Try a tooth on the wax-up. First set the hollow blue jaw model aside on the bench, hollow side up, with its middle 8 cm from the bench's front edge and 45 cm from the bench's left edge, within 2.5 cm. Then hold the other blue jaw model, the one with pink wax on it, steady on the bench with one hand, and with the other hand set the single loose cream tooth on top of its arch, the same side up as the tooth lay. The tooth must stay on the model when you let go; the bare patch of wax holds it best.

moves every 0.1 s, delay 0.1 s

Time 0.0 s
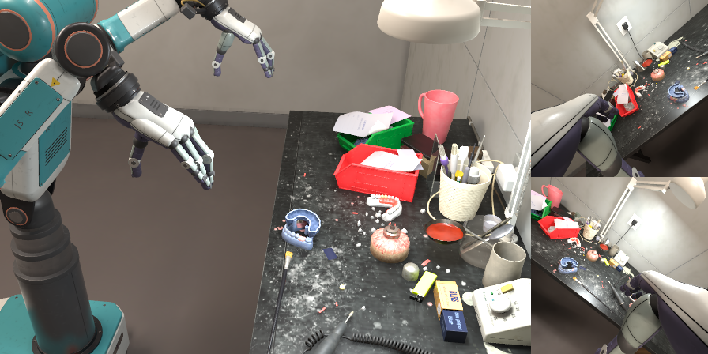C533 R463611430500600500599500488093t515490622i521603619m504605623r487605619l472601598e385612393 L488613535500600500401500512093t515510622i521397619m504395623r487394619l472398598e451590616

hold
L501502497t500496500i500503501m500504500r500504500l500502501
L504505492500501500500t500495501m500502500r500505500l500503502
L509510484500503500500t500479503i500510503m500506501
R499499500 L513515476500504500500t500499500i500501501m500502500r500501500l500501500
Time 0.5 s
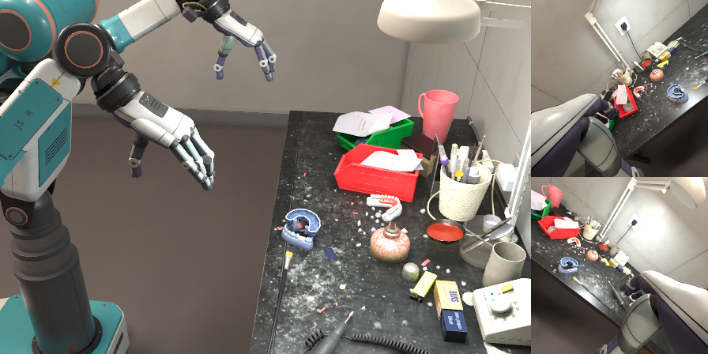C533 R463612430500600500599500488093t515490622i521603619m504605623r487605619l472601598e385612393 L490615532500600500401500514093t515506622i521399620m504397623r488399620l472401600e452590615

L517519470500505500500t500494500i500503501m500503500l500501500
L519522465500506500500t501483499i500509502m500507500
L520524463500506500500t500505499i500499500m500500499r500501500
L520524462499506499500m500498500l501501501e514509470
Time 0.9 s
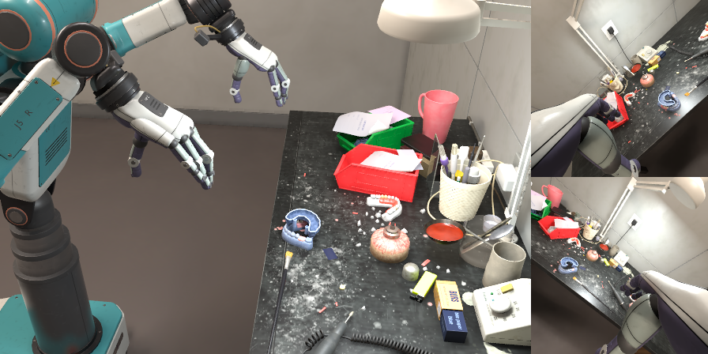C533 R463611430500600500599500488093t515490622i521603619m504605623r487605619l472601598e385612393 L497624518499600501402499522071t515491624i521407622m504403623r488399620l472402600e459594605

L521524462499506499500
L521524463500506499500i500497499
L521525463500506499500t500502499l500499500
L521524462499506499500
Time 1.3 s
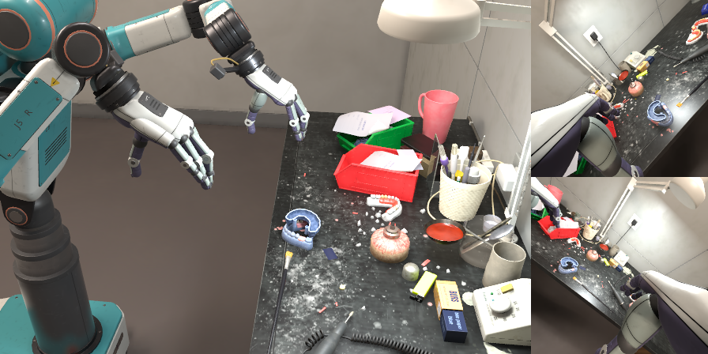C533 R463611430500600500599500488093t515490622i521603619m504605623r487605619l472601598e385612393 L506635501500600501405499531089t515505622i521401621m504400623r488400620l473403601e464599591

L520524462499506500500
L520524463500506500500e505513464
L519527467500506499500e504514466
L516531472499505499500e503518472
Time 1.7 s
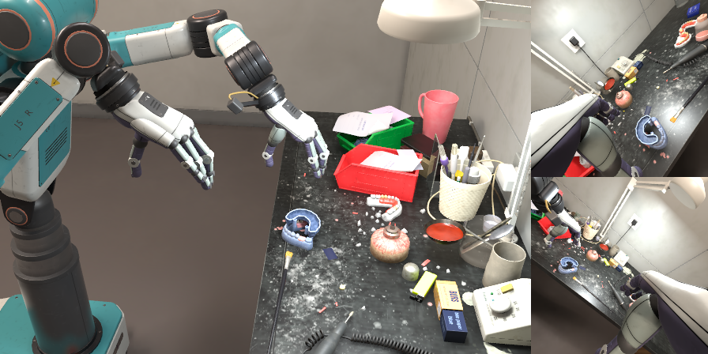C533 R463611430500600500599500488093t515490622i521603619m504605623r487605619l472601598e385612393 L515646485499600501408499539090t515505622i521401620m504400623r488400620l472402600e468605575

L511533481499503499500e502519482
L505528490e501516492
L502521496e501512497
L500514499e501508499
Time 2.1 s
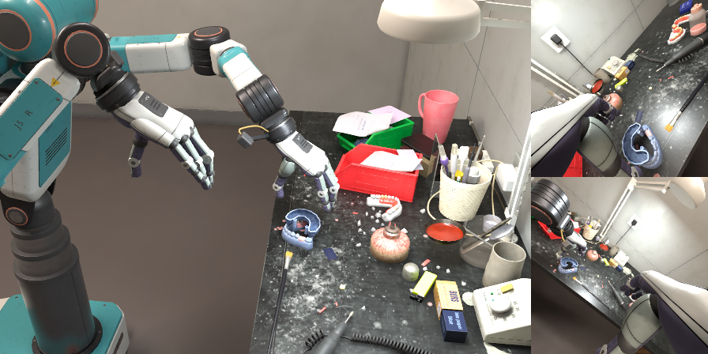C533 R463611430500600500599500488093t515490622i521603619m504605623r487605619l472601598e385612393 L519659477500600500410500543090t515505622i521401620m504400623r488400620l472402600e468613566

L500508500e500504501
L500503501
L500501501
hold
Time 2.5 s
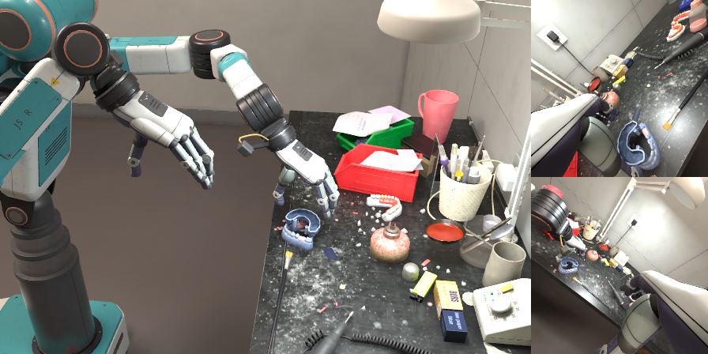C533 R463611430500600500599500488093t515490622i521603619m504605623r487605619l472601598e385612393 L519662477500600500410500543090t515505622i521401620m504400623r488400620l472402600e469615566

hold
L499499500
hold
hold
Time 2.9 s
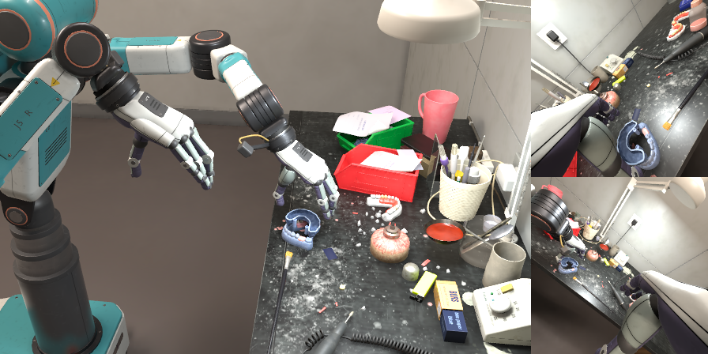C533 R463611430500600500599500488093t515490622i521603619m504605623r487605619l472601598e385612393 L519663477500600500410500543090t515505622i521401620m504400623r488400620l472402600e469615566

hold
hold
hold
L499504500t500499500i500501500m500501500r500501500
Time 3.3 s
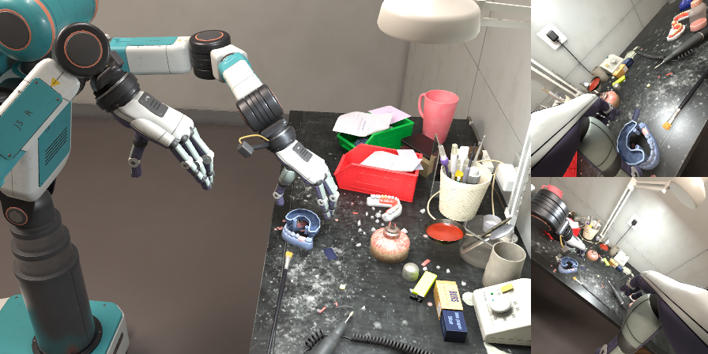C533 R463611430500600500599500488093t515490622i521603619m504605623r487605619l472601598e385612393 L519663477500600500410500543090t515505622i521401620m504400623r488400620l472402600e469615566

L499510500
L500515501
L500516501t500498500i500498500r500501500l500501501
L500514500t500495500i500501501m500504500r500504500l500504502
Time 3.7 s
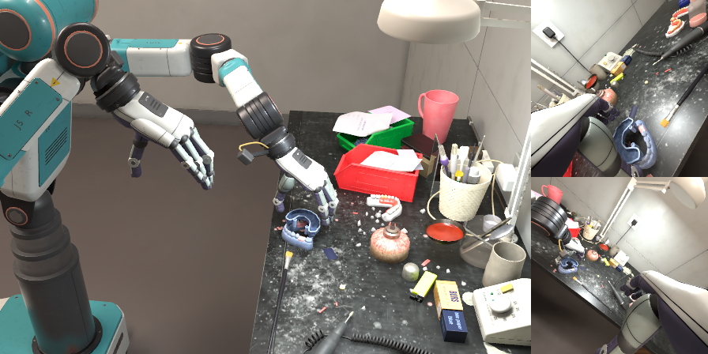C533 R463611430500600500599500488093t515490622i521603619m504605623r487605619l472601598e385612393 L519668477500600500410500543088t515504622i521402621m504400623r488401620l472402600e469617566

L500510500t500492500i500505501m500508500r500508500l500506503
L499505500t500490500i500509502m500510500r500510500l500508503
L499501500t500489500i500509502m500511500r500511500l500509503
Lt500491500i500508501m500510500r500504500l500508503
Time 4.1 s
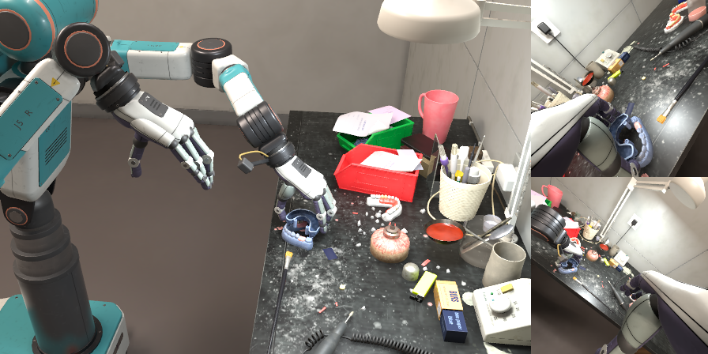C533 R463611430500600500599500488093t515490622i521603619m504605623r487605619l472601598e385612393 L519672477500600500410500543073t515496622i521407622m504409623r488410620l472409604e469620566

Lt500498500i500510501m500498499r500504500l500504502
Lt501493500i499512501m500497499r500503500
Ri499500500m500495501r500499500 Lt501486500i499512501m500498500
Ri497500500m500474499r500482503l500494503 Lt501485500m500501500
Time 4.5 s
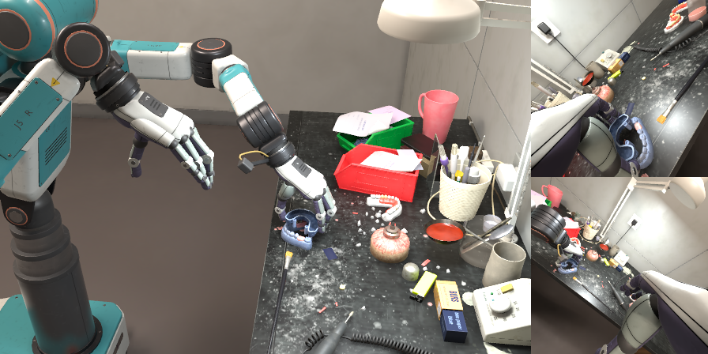C533 R463611430500600500599500488093t515490622i521603619m504605623r487605619l472601598e385612393 L519671477500600500410500543072t515496622i521410622m504410622r488415620l472415606e469620566

Ri495500500m501446484r501452496l501474507 Lt501483499i500514501m500504500r500502500l500502501
Rm502441468r502437476l507445495 Lt501484499r500503500
Ri497500500m502458466r503447462l509440475 Lr500502500
Rr503470462l508458467
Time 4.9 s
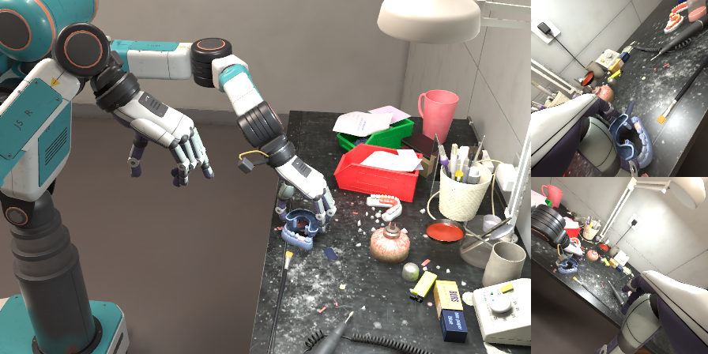C533 R463611430500600500599500488070t515490622i517603619m505547604r489550610l476562603e385612393 L519671477500600500410500543069t515495622i522409622m504412623r488418620l472417606e469620566

Rm501494490r501490481l504483476
Rm500498496r501498495l503496489
Rr500499497l502498495 L500498500
Rl501499498 L500492501
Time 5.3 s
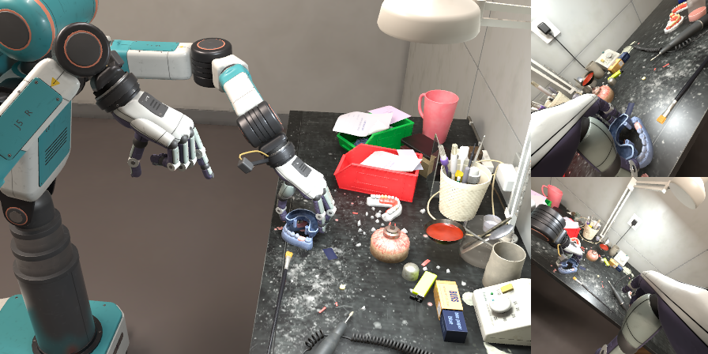C533 R463611430500600500599500488065t515490622i516603619m506537587r491532583l481533573e385612393 L519671477500600500410500543069t515495623i522409622m504412623r488419620l472417606e469620566

Rr500499495l500500498 L500485503
Rr500500498 L501482513499500500500
Rr500500498 L504483525498500500500e501490526
L507492538497500500500e500495538
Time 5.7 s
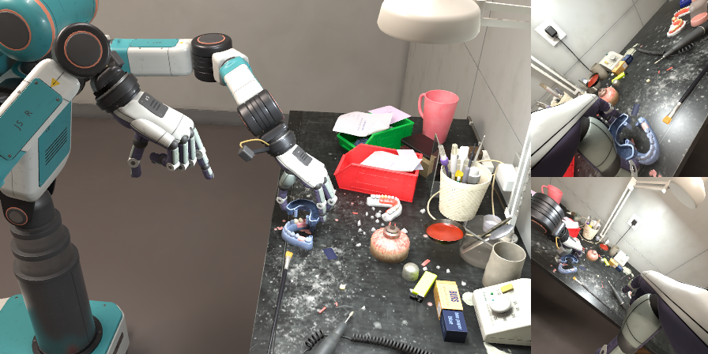C533 R463611430500600500599500488065t515490622i516603619m506536587r491532579l482533570e385612393 L520665481500600499410501543069t515495623i522409622m504412623r488419620l472417606e469618569

L507501547497501499500t502486499i498515501e497503548
R500499500 L508506551497501499500e494508551
R500500500 L507507549496500500500e492509547
L506510539e492509536
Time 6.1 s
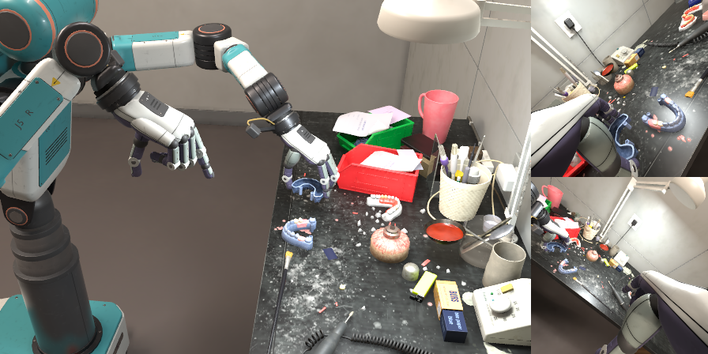C533 R463611430500600500599500488065t515490622i516603619m506536587r491532579l482533570e386612393 L524666501501600494410504543069t515495623i521409622m504412623r488418620l472417606e468618589

L504511528498500500500e493508525
L502512516
L501511508
L500507502
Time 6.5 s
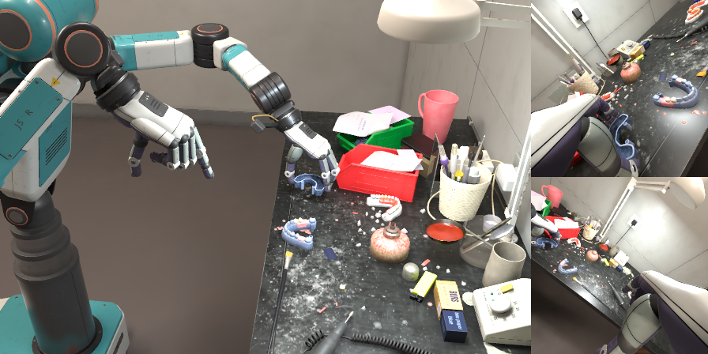C533 R463611430500600500599500488065t515490622i516603619m506536587r491532579l482533570e386612393 L525671512501600491410505543069t516495623i521409622m504412623r488418620l472417606e465622601

L500503500
L500501500
hold
hold
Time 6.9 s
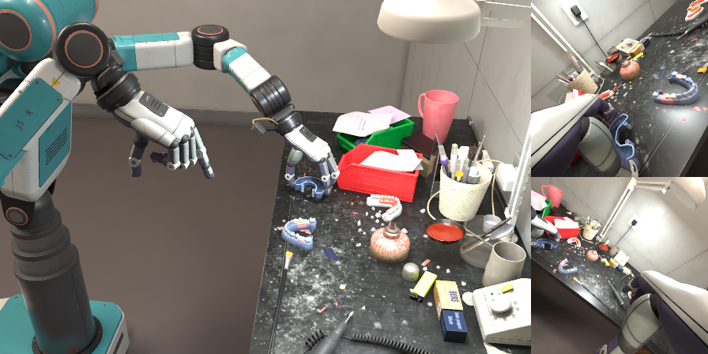C533 R463611430500600500599500488065t515490622i516603619m506536587r491532579l482533570e386612393 L526673512501600491410505543069t516495623i521409622m504412623r488418620l472417606e465623601

hold
Rt500504500i500497501 L500503500
Rt500507500i500494502 L499508500501500500500t500486499i500515501
Rt500510500i500491503 L499509500
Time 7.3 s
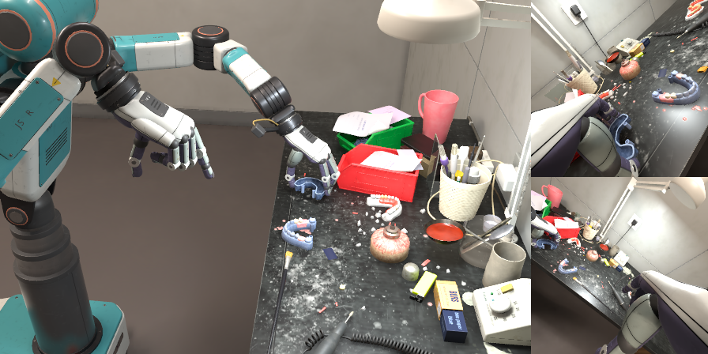C533 R464611430500600500599500488062t515492622i516602619m506536587r491532579l482533570e386612393 L526674512501600492410505543069t516495623i521409622m504412623r488418620l472417606e465623601

R498499500t500511500i499490503 L498507500501500500500t500489499i500511501m500501500
Rt500510496i499490497 L498503501t500496500i500504500
Rt500511489i500489491 L500503501t501500500i499500500m500499500
R501500500t500510487i501489485 L502501501t501501500i499499500r500499500l500499500
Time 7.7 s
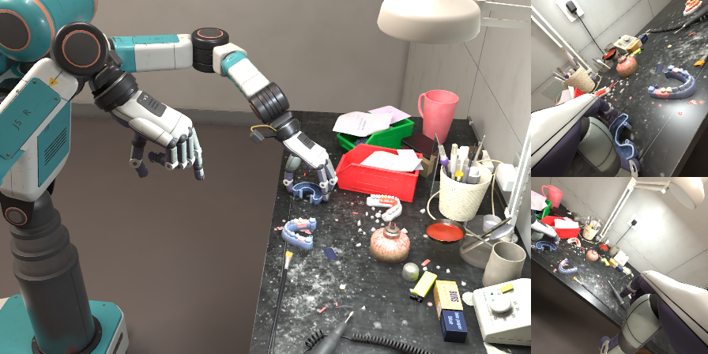C533 R463611430500600500599500488043t515505620i515589621m506536587r491532579l482533570e385612393 L525677512501600493410504543070t515495623i521408622m504412623r488418620l472417606e465625600

R500500500t501509489i502490486 Lt500501500m500499500r500498500l500498500
Rt501509493i501490492 Lt500501500i500499500m500498500
Rt501509495i501490497 L500500500t500503500i500498500m500496500r500496500l500497499
Rt501510496i501490499 Lt500506499i500495499m500493500r500491500l500493497
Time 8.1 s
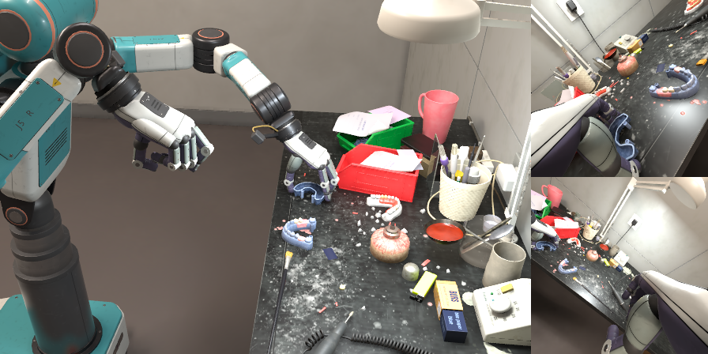C533 R464612430500600500599500488024t516517607i516576606m506536587r491532579l482533570e386612393 L525677512501600493410504543074t516497623i521406622m504411623r488417620l472415606e465625600

R498499500t501511497i501494499 Lt499508499i500495498m500491500r500488500l500489496
R500500500t501507499i501494499 Lt499507499m500492500r500488500
R506505501500498500500t500502500 Lt499504500l500492497
R515511502500496500500t501500500 L499497500t500501500r500494500
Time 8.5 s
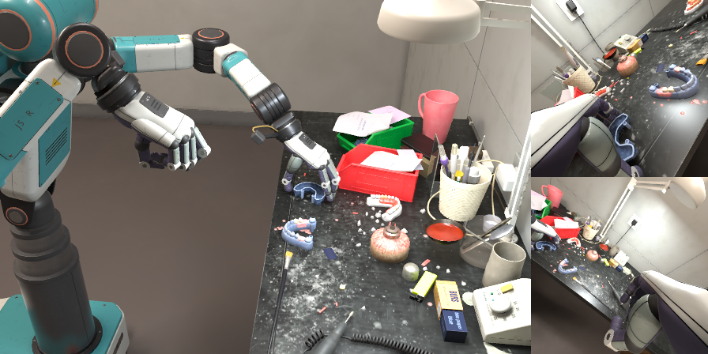C533 R464612430500600500599500488009t517528604i518568605m506536587r491532579l482533570e386612393 L525677512501600493410504543089t515505622i521401620m504401623r488404620l472405602e465625600

R524517503500494500500t500501500 L500491500
R531522504500493500500t500501500 L500482499
R537527505500491500500t500504498i501493497m500499498r500499497l501499499 L499473498499498500500e501484498
R540529505500490499500t500501500i500499500m500500501r500500499l501500501 L498470494498495501500
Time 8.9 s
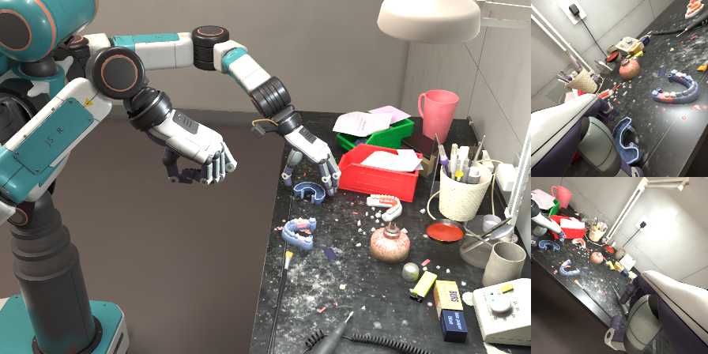C533 R476620431499600500600501498007t517529604i518566605m506536586r491532579l482533570e390614394 L525672512501600493410504543090t515505622i521400620m504400623r488399620l472402600e465623600

R541530505500490499500i500501501m500500501 L497479488497490501500
R541530505500490499500t500500501 L495491482495486501500
R542530505500490499500l500500501 L495497479494484500500
R541530505500490499500e526507511 L494498479494483500500
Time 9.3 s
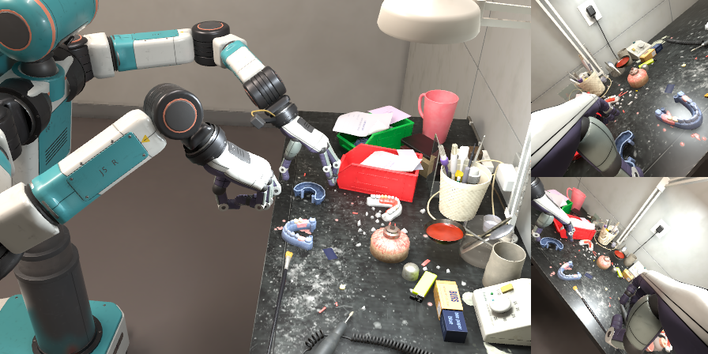C533 R494634433500600500599500514006t517530604i518565605m506536587r491532578l482532570e401618396 L524664506502599487404505526090t515505622i521400620m504400623r488399620l472402600e466619596

R541530505500490499500 L494499480494483501500
R541530505500490499500 L494499480495483501500
R542530506500490499500 L495500479495483501500
R542530505500490499500 L494499478494484501500
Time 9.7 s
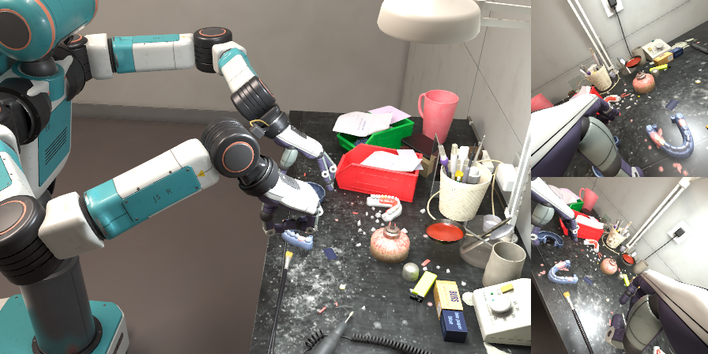C533 R512647435499600500596500529006t517530604i518566605m506536587r491532578l482532570e413622402 L521664496505598479400505500090t515505622i521400620m504400623r488399620l472402600e468620587

R541530505500490499500 L494499479494484500500e503500474
R539532505500490499500 L494499480494483500500e502499474
R533536504500492500500 L494499480494484501500
R525537503500494499500 L495500481495485501500
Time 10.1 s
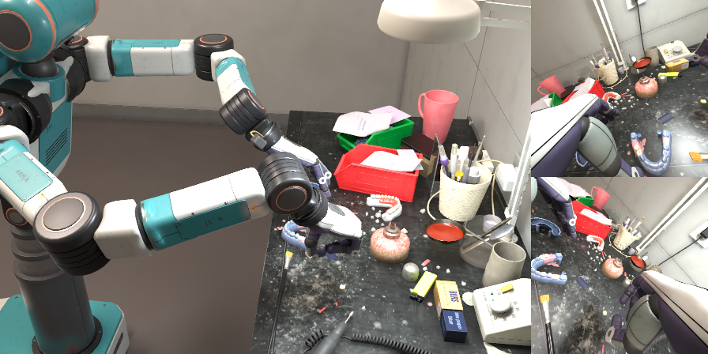C533 R530662437499600500590500543006t517530604i518566605m506536587r491532578l482532570e428628413 L519664487510596472403503475090t515505622i521400620m504400623r488399620l472402600e469621576

R514534502e511511513 L495505485496488500500
R507528501500499499500 L496509489497491500500
R502518501 L498510495
R501511501 L499509499500499500500
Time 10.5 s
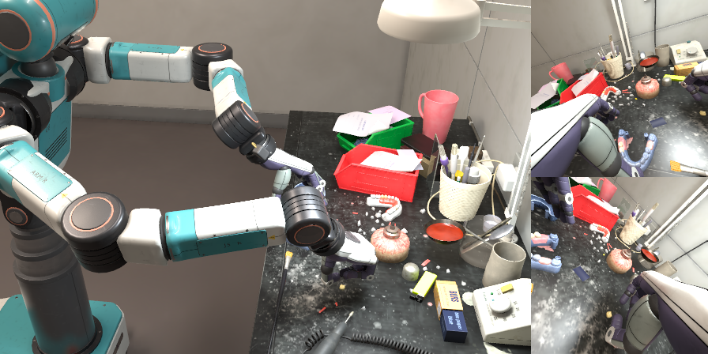C533 R535676438500600500588500547006t517530604i518566605m506536587r491532578l482532570e434633420 L517666481514594469409500459090t515505622i521400620m504400623r488399620l472402600e469623567

R500505500 L500506501
R499502500 L500503500
R499500500
hold
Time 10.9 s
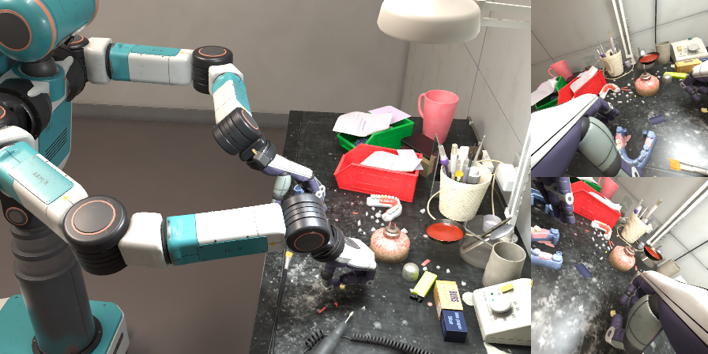C533 R536678438500600500588500547006t517530604i518566605m506536587r491532578l482532570e434634420 L518669481514594469409500459090t515505622i521400620m504400623r488399620l472402600e469625566

hold
hold
hold
hold
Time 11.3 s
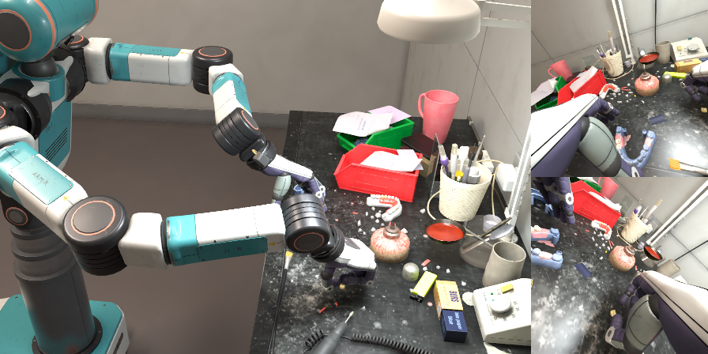C533 R536678438500600500589500547006t517530604i518566605m506536587r491532578l482532570e434634420 L518669481514594469409500459090t515505622i521400620m504400623r488399620l472402600e469625566

hold
R500502500 L500503500500502500500t500498500m500501500r500501500l500501500
R500506500 L500507500500503500500t500499500i500501500
R500508500 L500512500500503500500
